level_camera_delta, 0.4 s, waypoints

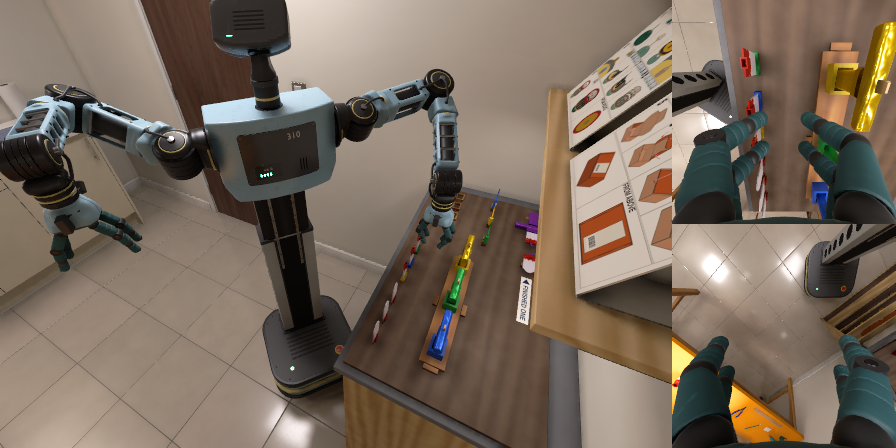R -513 456 453, 0 100 0, 93 0 37, 112, tips 19 -66 131, 19 66 131, -19 66 131, -19 -66 131. L 291 702 713, 1 100 1, 88 0 -48, 33, tips 19 25 131, 19 -25 131, -19 -24 131, -19 24 131. Base. Camera 1725, -2 66 75, 100 3 0

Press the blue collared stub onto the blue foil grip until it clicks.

R500499499500500500500t500500500i500500500m500500500r500500500 L441547510499500501500t500500500i500499500m500500500r500500500 B500500500
